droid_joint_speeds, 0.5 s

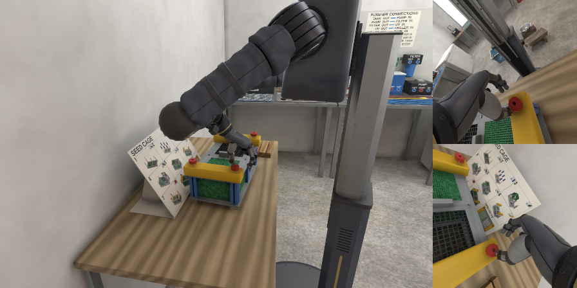R joints 28 48 -45 96 64 -50 -19, 519 -218 204, 1 0 -100, 66 75 1, 40, tips 15 19 124, 24 74 125, 6 74 125, -10 41 66, -21 39 60. L joints 51 32 -91 107 89 -75 -89, 265 61 182, 0 -1 -100, 93 36 0, 39, tips 10 -20 124, 24 -74 125, 6 -74 125, -10 -40 66, -22 -40 59. Torso joints 910. Base. Camera -70 875 647, 43 -81 -40, -89 -46 -3

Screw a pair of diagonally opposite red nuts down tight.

[0.04, 0.02, 0.00, -0.01, 0.11, -0.04, -0.13, 0.48, 0.000, 0.000, 0.000, 0.000, 0.000, 0.000, 0.000, 0.000, 0.000, 0.000, 0.000, 0.000, 0.000, 0.000, 0.000, 0.00, 0.03, 0.03, 0.04, 0.00, 0.03, 0.09, 0.54, 0.000, 0.007, 0.000, 0.000, 0.000, 0.000, 0.000, 0.000, 0.000, 0.000, 0.000, 0.000, 0.000, 0.000, 0.000, 0.000, 0.000, 0.000, 0.000]
